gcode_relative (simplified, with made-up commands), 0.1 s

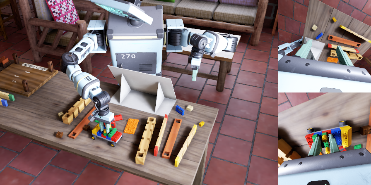R 590 -169 90, 3 0 -100, -45 -89 -1, 26. L 380 339 313, 1 -1 -100, 97 -26 1, 75. Base. Camera 1844 66 1244, -81 -3 -58, -2 100 -2

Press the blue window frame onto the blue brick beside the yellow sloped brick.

T1 G91 G1 X0.0 Y0.0 Z8.1 A0.0 B0.0 C0.0 S34.4
